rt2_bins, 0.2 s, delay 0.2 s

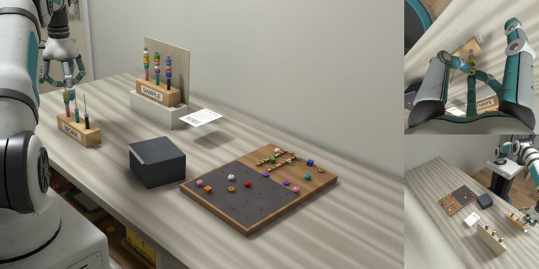R 466 577 148, 0 0 -100, 100 -1 0, 12, tips 0 -14 132, 89 -29 145, 8 11 132, -9 12 132, -89 -29 145. Base. Camera -111 -565 622, 64 62 -46, 71 -70 3

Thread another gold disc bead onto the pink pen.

0 128 128 128 128 128 128 255 128 128 128 128 128 128 127 129 128 128 128 128 128 128 128 128 128 128
